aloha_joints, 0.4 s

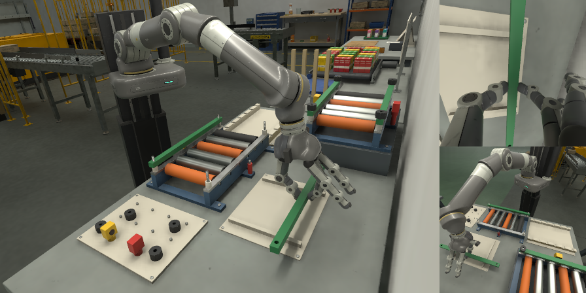R joints -12 73 8 45 -22 61 -31, 833 218 70, 17 10 -98, 84 50 20, 13, tips 0 -19 175, 30 108 170, 0 17 177, -30 108 170. Torso joints 875. Base. Camera 1299 -231 538, -81 38 -45, 46 89 -8
[-0.201, 1.266, 0.143, 0.778, -0.384, 1.062, -0.540, 0.09, 0.000, -0.019, 0.175, 0.030, 0.108, 0.170, 0.000, 0.017, 0.177, -0.030, 0.108, 0.170, 0.875, 0.000, 0.000, 0.000]

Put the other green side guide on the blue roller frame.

[-0.188, 0.995, 0.152, 1.228, -0.343, 0.873, -0.432, 0.00, 0.000, 0.003, 0.166, 0.030, 0.099, 0.174, 0.000, -0.014, 0.162, -0.030, 0.108, 0.170, 0.875, 0.000, 0.000, 0.000]
